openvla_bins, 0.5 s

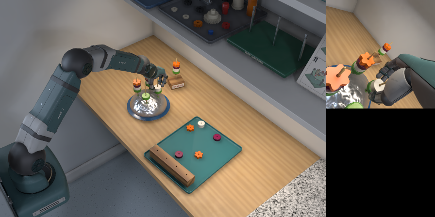R -27 -99 1803, 2 70 71, 62 -57 55, 35, tips 15 21 124, 21 71 126, 4 72 126. Camera 1316, -1 -72 -70

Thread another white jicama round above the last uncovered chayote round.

131 101 99 128 128 128 92 128 128 128 128 128 128 128 128 128
